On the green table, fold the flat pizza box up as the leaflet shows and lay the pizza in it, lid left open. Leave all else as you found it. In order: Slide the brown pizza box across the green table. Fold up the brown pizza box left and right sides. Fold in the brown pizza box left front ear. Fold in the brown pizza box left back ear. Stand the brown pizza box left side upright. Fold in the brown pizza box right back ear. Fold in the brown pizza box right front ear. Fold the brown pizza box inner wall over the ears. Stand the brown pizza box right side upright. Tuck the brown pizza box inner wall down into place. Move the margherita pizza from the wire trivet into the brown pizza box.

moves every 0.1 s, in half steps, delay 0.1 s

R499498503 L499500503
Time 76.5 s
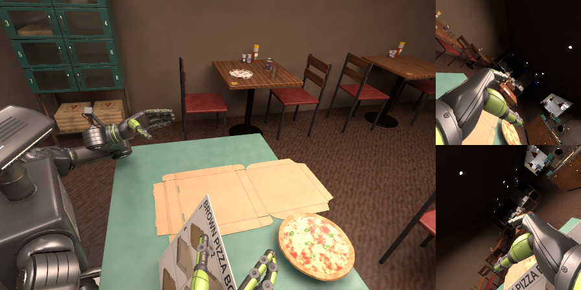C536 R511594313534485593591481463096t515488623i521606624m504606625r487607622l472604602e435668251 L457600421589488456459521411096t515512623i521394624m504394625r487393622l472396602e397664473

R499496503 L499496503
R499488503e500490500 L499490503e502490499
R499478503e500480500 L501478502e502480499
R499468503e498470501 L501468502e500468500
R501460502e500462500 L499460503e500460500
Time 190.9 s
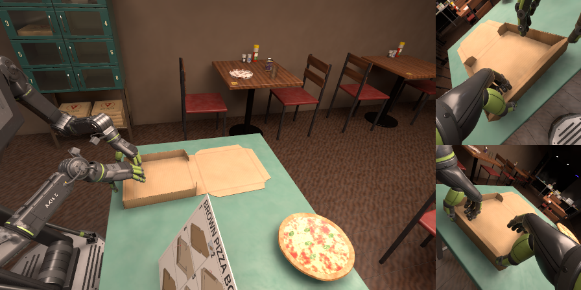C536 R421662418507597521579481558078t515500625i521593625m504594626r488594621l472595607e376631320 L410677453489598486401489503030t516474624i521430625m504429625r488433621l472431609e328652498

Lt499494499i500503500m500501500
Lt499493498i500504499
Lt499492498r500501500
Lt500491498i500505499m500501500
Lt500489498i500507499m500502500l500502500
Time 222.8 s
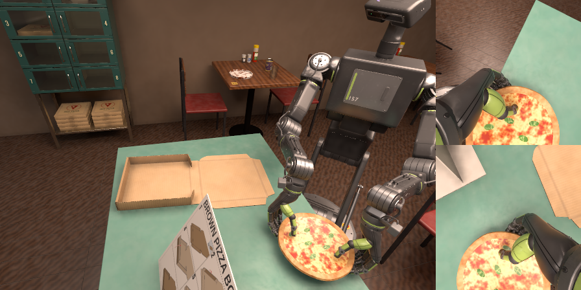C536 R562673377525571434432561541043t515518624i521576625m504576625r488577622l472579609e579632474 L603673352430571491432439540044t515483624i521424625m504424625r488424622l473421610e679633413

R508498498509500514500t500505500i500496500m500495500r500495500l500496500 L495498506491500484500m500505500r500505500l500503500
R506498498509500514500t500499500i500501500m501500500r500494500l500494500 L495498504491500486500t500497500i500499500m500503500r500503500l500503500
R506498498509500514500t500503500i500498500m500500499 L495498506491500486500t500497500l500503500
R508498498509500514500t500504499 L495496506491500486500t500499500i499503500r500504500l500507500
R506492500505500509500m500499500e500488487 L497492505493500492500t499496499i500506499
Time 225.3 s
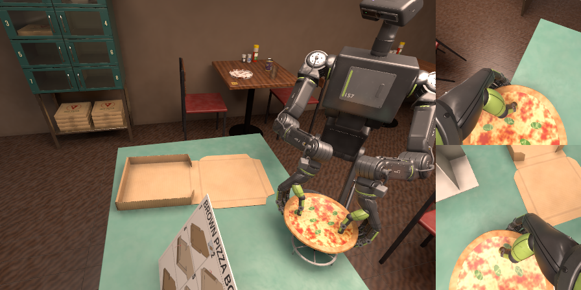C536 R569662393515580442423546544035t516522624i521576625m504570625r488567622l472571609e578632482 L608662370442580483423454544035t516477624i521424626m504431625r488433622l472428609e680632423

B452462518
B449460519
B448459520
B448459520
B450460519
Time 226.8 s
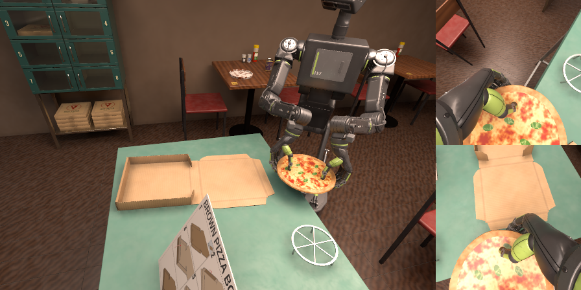C536 R573662446523580445417546532035t516522624i521576625m504570625r488567622l472571609e570631538 L615663429445580475417454532035t516477624i521424626m504431625r488433622l472428609e678631495

B486462518
B484454521
B482448524
B481443527
B480439529
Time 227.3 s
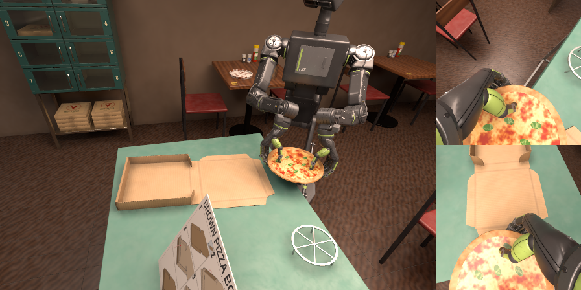C536 R564662457527580446415546526035t516522624i521576625m504570625r488567622l472571609e555631547 L607662444448580471415454526035t516477624i521424626m504431625r488433622l472428609e667632511

B479436531
B478435532
B479435531
B479436530
B480439529
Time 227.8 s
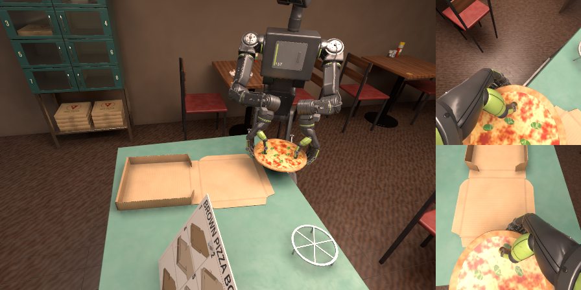C536 R551662471533580450413546516035t516522624i521576625m504570625r488567622l472571609e532631558 L595662462451580465413454516035t516477624i521424626m504431625r488433622l472428609e647632536

B481444527
B483449524
B485456521
B487463518
B490472514
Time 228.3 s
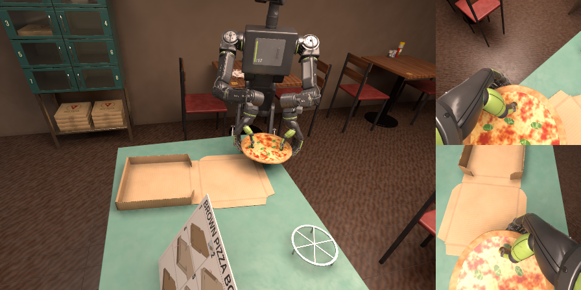C536 R538662480538580453412547508035t516522624i521576625m504570625r488567622l472571609e511631566 L583662476455580460411454508035t516477624i521424626m504431625r488433622l472428609e627632555

B493481509
B497490504
L504498501 B499496502
B500496503
B500491505
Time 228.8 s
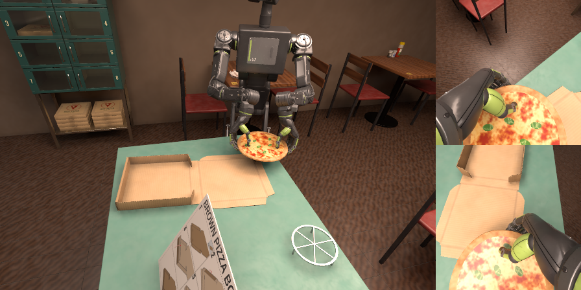C536 R535662482539580454412546505035t516522624i521576625m504570625r488567622l472571609e504631568 L580662479456580459411454506035t516477624i521424626m504431625r488433622l472428609e621632560

B500484507
B500478509
B500474511
B500469514
B500465516
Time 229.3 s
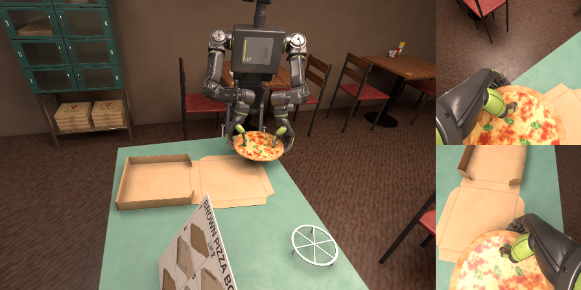C536 R530662482540580455411546503035t516522624i521576625m504570625r488567622l472571609e497631567 L575662480457580458411454503035t516477624i521424626m504431625r488433622l472428609e614632562

B500460518
B501456520
B501452522
B501449524
B501445525
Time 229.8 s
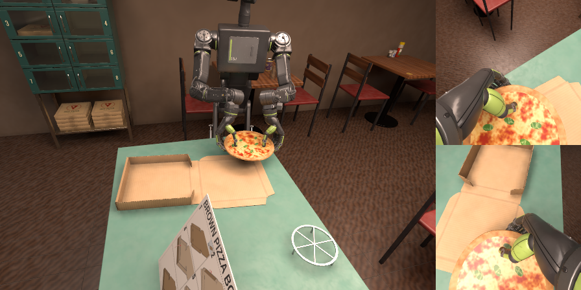C536 R518662480543580458411546496035t516522624i521576625m504570625r488567622l472571609e480631563 L564662482460580455411454496035t516477624i521424626m504431625r488433622l472428609e597632567

B501442526
B501439527
B501437529
B501435530
B501433531
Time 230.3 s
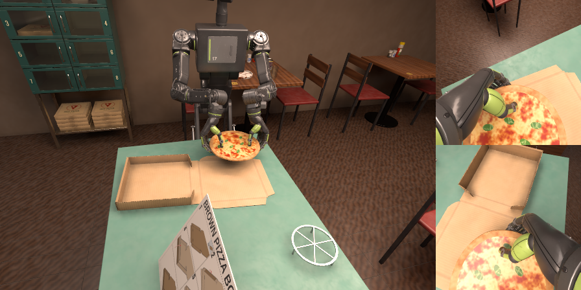C536 R502662477548580463412546487035t516522624i521576625m504570625r488567622l472571609e456631555 L547662483465580451412454487035t516477624i521424626m504431625r488433622l472428609e572632571

B502431531
B502431531
B502430532
B501430532
B501430532
